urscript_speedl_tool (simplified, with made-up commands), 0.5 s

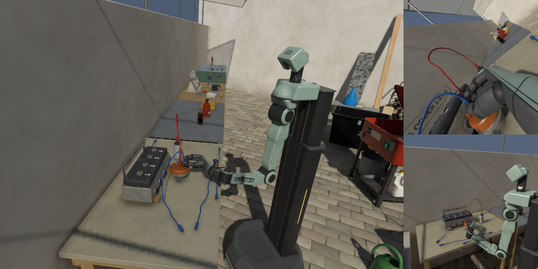R -65 726 1239, -100 2 1, 1 -4 100, 10, tips 18 38 149, 31 67 150, 9 68 150, -14 52 67. Base. Camera 870, 2 40 91, 100 -4 0

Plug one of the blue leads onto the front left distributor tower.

speedl(in_tool([-0.014, -0.004, 0.000, 0.00, 0.00, 0.00]), a=5)
rq_move(255)
set_thumb([0.004, 0.001, 0.000])
set_index([0.000, 0.000, 0.000])
set_middle([0.000, 0.000, 0.000])
set_ring([0.000, 0.000, 0.000])
set_base([0.000, 0.000, 0.000])
